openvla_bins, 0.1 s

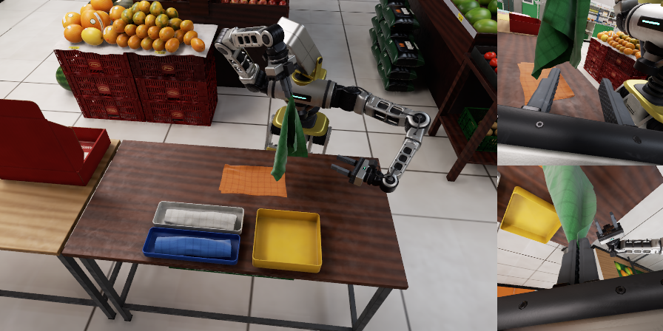R 144 -260 1204, 31 81 50, 71 -55 45, 2. L 356 -13 1345, -85 -38 37, 53 -61 59, 52. Base. Camera 1159, 0 -69 -72

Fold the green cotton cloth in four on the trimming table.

128 127 128 127 126 127 0 128 129 128 129 130 130 120 128 128 128
